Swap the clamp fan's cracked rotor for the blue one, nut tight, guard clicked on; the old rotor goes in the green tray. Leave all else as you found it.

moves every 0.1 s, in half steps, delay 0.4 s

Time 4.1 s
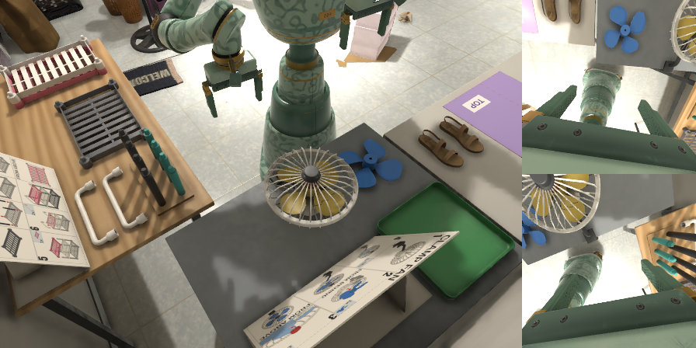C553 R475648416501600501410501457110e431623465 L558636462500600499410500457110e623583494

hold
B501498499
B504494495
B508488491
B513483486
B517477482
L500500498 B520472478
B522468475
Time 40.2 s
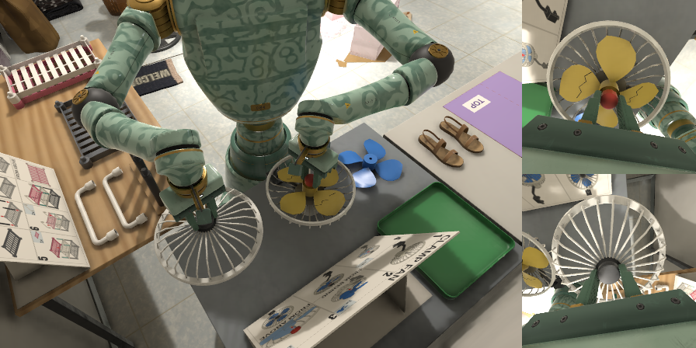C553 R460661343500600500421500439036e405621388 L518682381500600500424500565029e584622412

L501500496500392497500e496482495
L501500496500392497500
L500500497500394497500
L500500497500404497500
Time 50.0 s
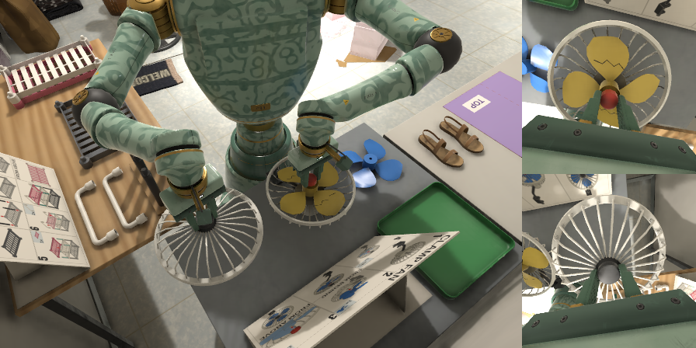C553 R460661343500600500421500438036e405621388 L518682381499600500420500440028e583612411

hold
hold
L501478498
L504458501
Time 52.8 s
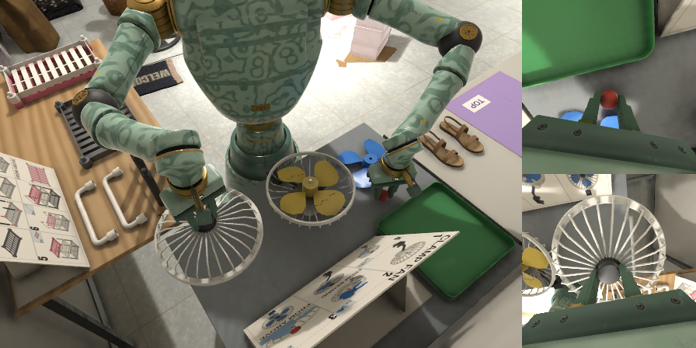C553 R460661343500600500421500438036e405621388 L571714387500600500401500489028e610628440

hold
hold
hold
L500478500
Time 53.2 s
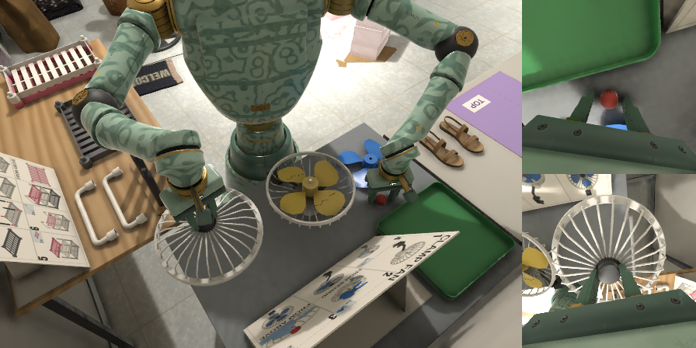C553 R460661343500600500421500438036e405621388 L571719387500600500400500491049e609630440

L500452500
L499424502
L499404502
L500394500
L498390499
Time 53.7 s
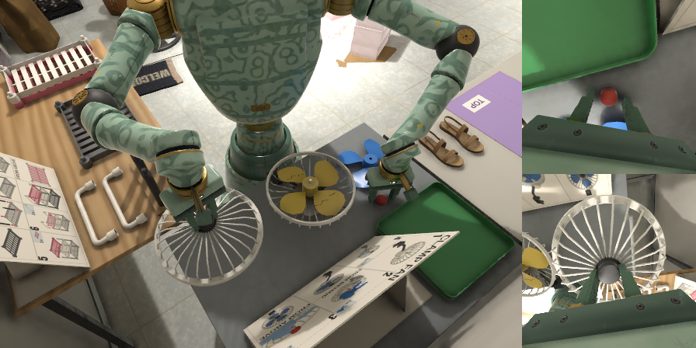C553 R460661343500600500421500438036e405621388 L571715387500600500400500491049e609629440

L488392499
L472398497503500500503
L443416493
L417440489
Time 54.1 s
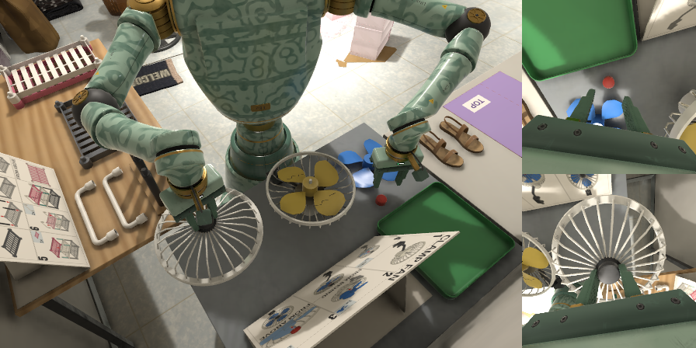C553 R460661343500600500421500438036e405621388 L571695387500600499400500491049e613621443

L401468487
L393488487500500500503
L391500488
L392502486
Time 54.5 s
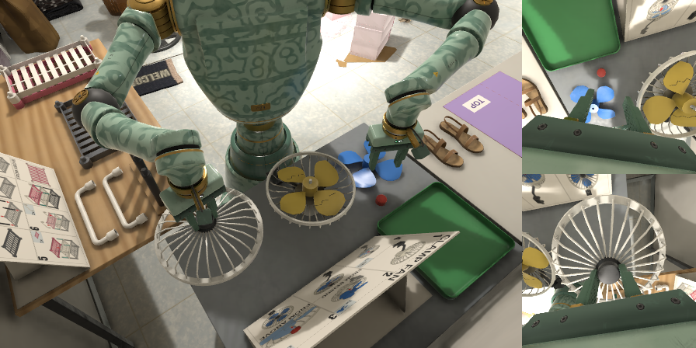C553 R460661343500600500421500438036e405621388 L562675386500600500400500491052e613612440

L395502486
L402502489500500500503
L424502492
L449500495
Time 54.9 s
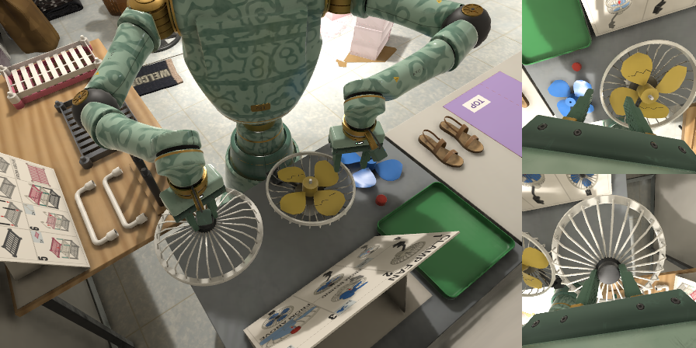C553 R460661343500600500421500438036e405621388 L539673383500600500400500491055e601609425

L475500497
L493500500
hold
hold
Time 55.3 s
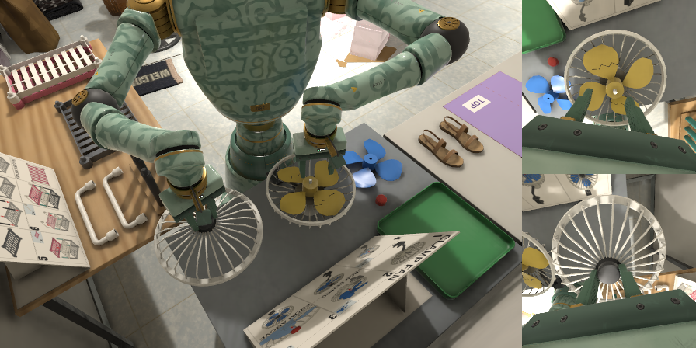C553 R459661343500600500421500438036e405621388 L520673381501600501400501491058e586608412

hold
hold
hold
L500516500499500502497
L500534503499500502496
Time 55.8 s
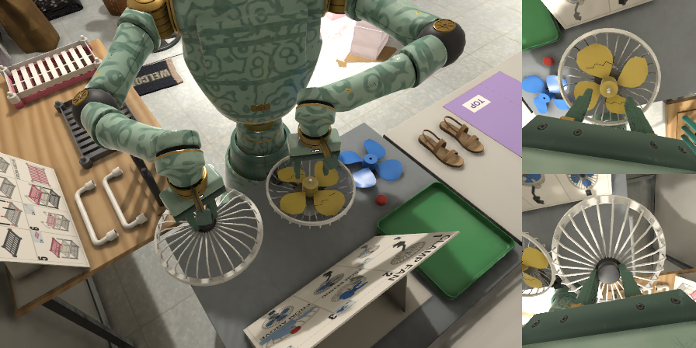C553 R460661343500600500421500438036e405621388 L518673380500600500400500491058e583608411

L500544503
L500544503
L500538503
L500530500
L500516500
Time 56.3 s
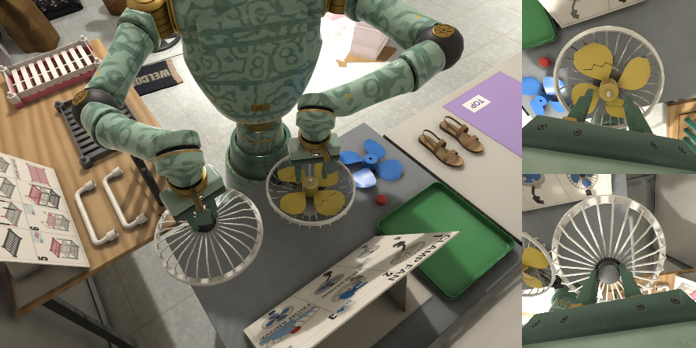C553 R460661343500600500421500438036e405621388 L518678380500600500400500491054e584611411

hold
hold
L499498502500500500460
L499500502500500500460
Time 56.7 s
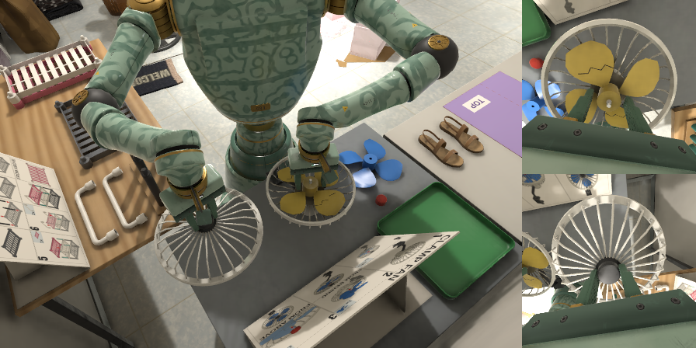C553 R460661343500600500421500438036e405621388 L518686380500600500400500491054e583616411

L502500501500500500461
hold
hold
hold
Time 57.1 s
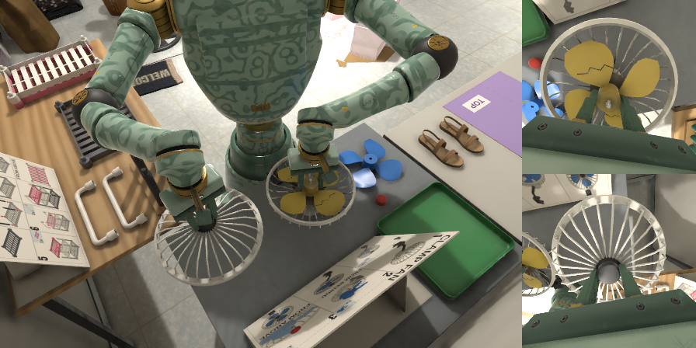C553 R460661343500600500421500439036e405621388 L518686380500600500400500491039e583617411

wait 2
L500480500
L500460500
L502434501
L509420501
L545436503
L583466505
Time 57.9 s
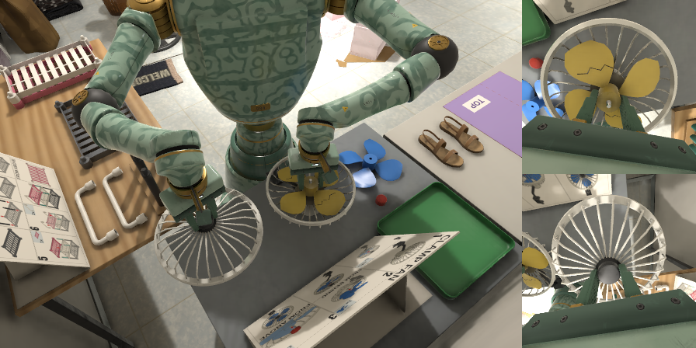C553 R460661343500600500421500438036e405621388 L518685380499600500400499491039e583616411

L601488507
L605498509
L605500509
L606500507
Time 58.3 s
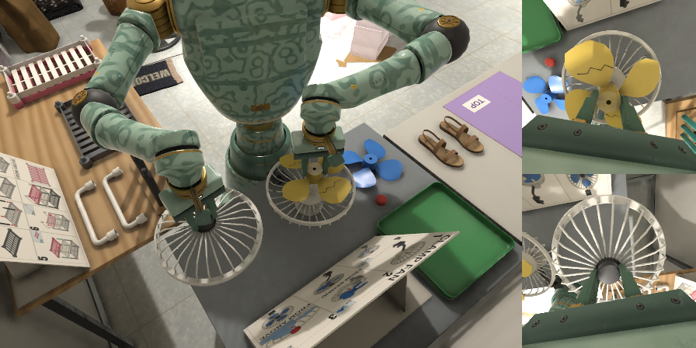C553 R459661343500600500421500438036e405621388 L522671381499600500400499491039e587607413

L607502506
L605504504
L604512496
L599522485
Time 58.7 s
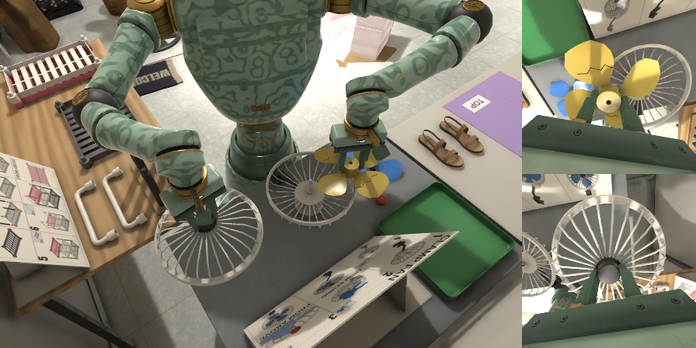C553 R460661343500600500421500438036e405621388 L545670382499600500400499491039e603607426

L593534471
L583544456
L571554445
L562560438
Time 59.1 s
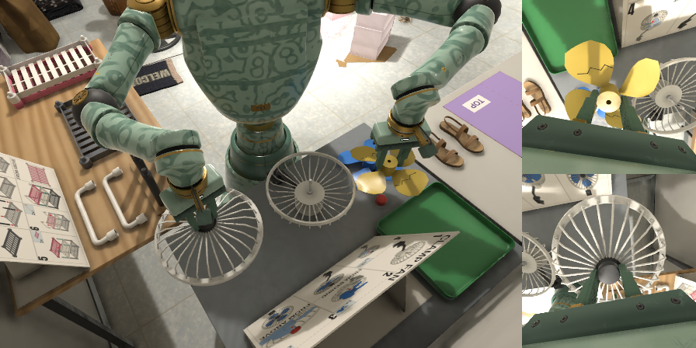C553 R460661343500600500421500438036e405621388 L568671382499600500400499491039e612609440

L557560435
L554562435
L547566442
L537568453
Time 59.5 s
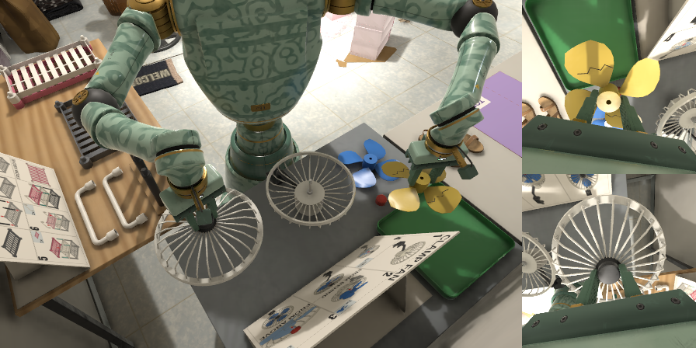C553 R460661343500600500421500438036e405621388 L586681373499600501400499491039e612614440

L522558469
L508542486
L500522497
hold
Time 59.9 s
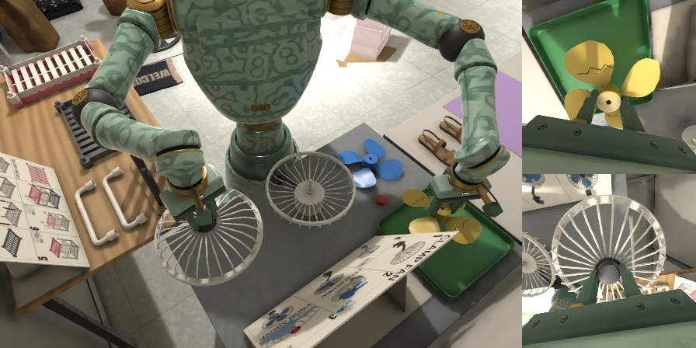C553 R460661343500600500421500438036e405621388 L598695360499600501400499491039e604622430

hold
hold
hold
hold
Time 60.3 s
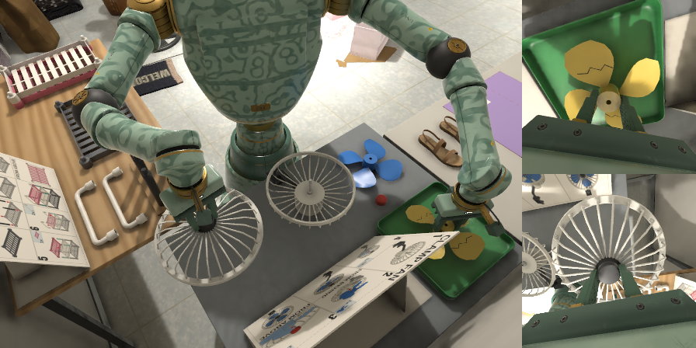C553 R460661343500600500421500438036e405621388 L602704356500600500400500491039e599628426

hold
L498498499
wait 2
L499498502
hold
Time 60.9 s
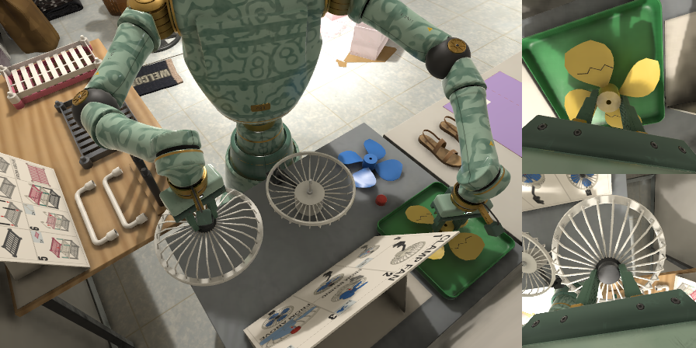C553 R460661343500600500421500438036e405621388 L602704356500600500400500491039e599628426

L500500503
L508508506
L515518511
L510526510
L504528505
L502524501
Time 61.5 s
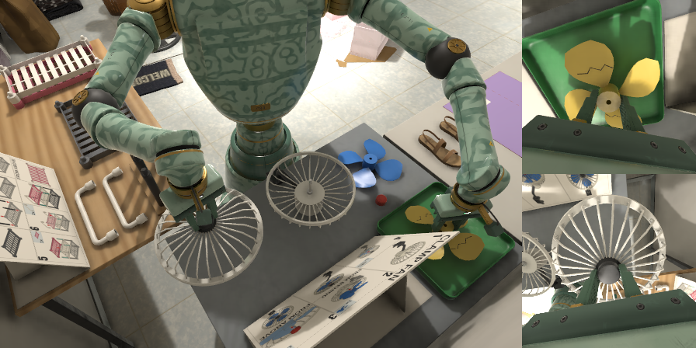C553 R460661343500600500421500438036e405621388 L601705356500600500400500491039e599628426

L500518500498500499519
hold
hold
hold
